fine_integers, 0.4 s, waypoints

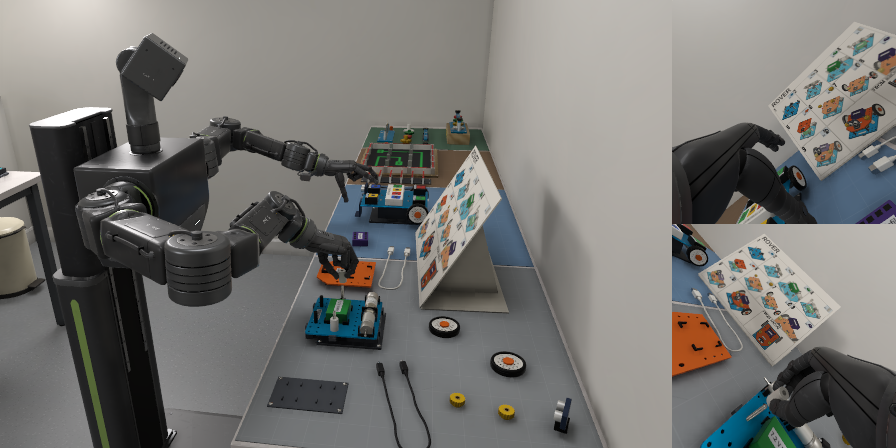R 479 -45 103, 22 7 -97, 92 31 23, 8, tips 13 29 104, 20 49 105, 4 50 104, -9 36 47, -18 36 42. L 468 382 143, 56 6 -83, -82 -10 -56, 81, tips 13 11 103, 20 -89 104, 5 -89 105, -9 -33 56, -18 -32 50. Base. Camera 644 -1075 645, -15 91 -38, 99 16 -1
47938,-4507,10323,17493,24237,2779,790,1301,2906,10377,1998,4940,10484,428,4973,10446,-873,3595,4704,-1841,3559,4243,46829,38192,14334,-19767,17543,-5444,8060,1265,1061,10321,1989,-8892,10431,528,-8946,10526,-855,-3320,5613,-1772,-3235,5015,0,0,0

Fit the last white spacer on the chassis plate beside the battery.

47888,-4579,9359,17489,24239,2779,0,1390,3819,10070,1917,4547,10349,430,4487,10255,-903,3539,4689,-1794,3511,4281,46825,38201,14333,-19774,17551,-5430,8060,1262,1028,10332,1994,-8894,10430,482,-8947,10526,-860,-3329,5587,-1777,-3223,5066,5,2,0
